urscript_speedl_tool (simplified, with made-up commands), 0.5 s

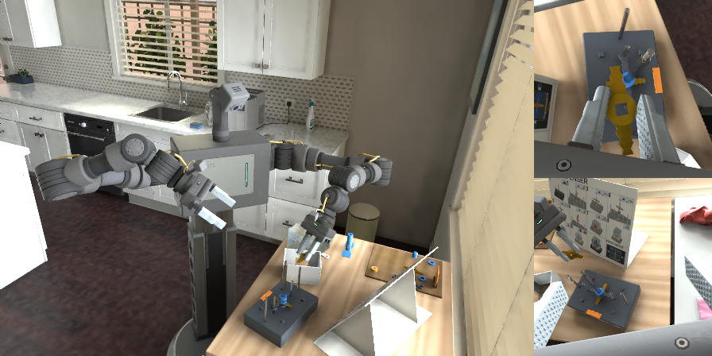R -93 527 899, 81 58 -11, -13 0 -99, 110. L 154 754 1032, -45 83 -32, -58 0 81, 27. Base. Camera 1016, 2 42 91, 100 -4 0

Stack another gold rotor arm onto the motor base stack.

right: speedl(in_tool([0.000, 0.000, 0.000, 0.00, 0.00, 0.00]), a=5)
right: rq_move(0)
left: speedl(in_tool([0.051, -0.001, 0.007, -0.04, -0.01, 0.05]), a=5)
left: rq_move(207)
set_base([0.000, 0.000, 0.000])
